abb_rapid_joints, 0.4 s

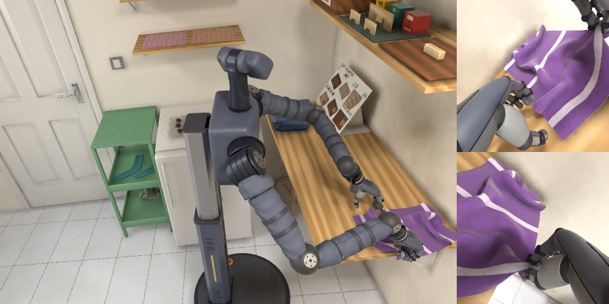R joints 35 33 -37 84 34 -61 18, 625 -237 38, -1 0 -100, 98 19 -1, 2, tips 15 34 125, 22 51 126, 4 51 126, -12 47 122, -28 49 109. L joints 67 16 -94 91 31 -72 81, 549 -25 59, -1 0 -100, -99 11 1, 54, tips 15 -12 124, 21 -81 125, 4 -81 125, -12 -82 122, -28 -84 109. Torso joints 829. Base. Camera 110 -1043 1103, -9 80 -59, 100 6 -7
T_ROB_R: MoveAbsJ [34.6,33.4,-37.4,84.0,34.3,-61.0,18.2], vmax, fine, tool0;
T_ROB_R: g_MoveTo 1.8;
T_ROB_R: Set_thumb [15.4,34.0,125.4];
T_ROB_R: Set_index [22.0,50.5,125.8];
T_ROB_R: Set_middle [3.7,51.1,126.0];
T_ROB_R: Set_ring [-12.3,47.4,122.2];
T_ROB_R: Set_little [-27.5,48.9,109.1];
T_ROB_L: MoveAbsJ [67.0,15.7,-93.8,91.1,31.2,-72.1,80.6], vmax, fine, tool0;
T_ROB_L: g_MoveTo 53.8;
T_ROB_L: Set_thumb [15.2,-12.4,124.1];
T_ROB_L: Set_index [20.9,-81.2,125.2];
T_ROB_L: Set_middle [4.3,-81.1,125.0];
T_ROB_L: Set_ring [-12.4,-82.1,121.8];
T_ROB_L: Set_little [-27.8,-84.1,109.3];
Set_torso [829.1];
Set_base [0.0,0.0,0.0];

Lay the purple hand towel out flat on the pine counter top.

T_ROB_R: g_MoveTo 0.0;
T_ROB_R: Set_thumb [19.9,76.3,104.2];
T_ROB_R: Set_index [17.9,27.2,114.7];
T_ROB_R: Set_middle [4.7,40.1,119.9];
T_ROB_R: Set_ring [-12.2,47.3,122.0];
T_ROB_R: Set_little [-27.2,49.0,109.0];
T_ROB_L: MoveAbsJ [64.8,13.0,-94.0,89.7,28.2,-75.2,85.5], vmax, fine, tool0;
T_ROB_L: g_MoveTo 44.0;
T_ROB_L: Set_thumb [15.2,-18.4,124.1];
T_ROB_L: Set_index [20.9,-77.2,125.2];
T_ROB_L: Set_middle [4.3,-78.1,125.0];
T_ROB_L: Set_ring [-12.4,-78.1,121.8];
T_ROB_L: Set_little [-27.8,-80.1,109.3];
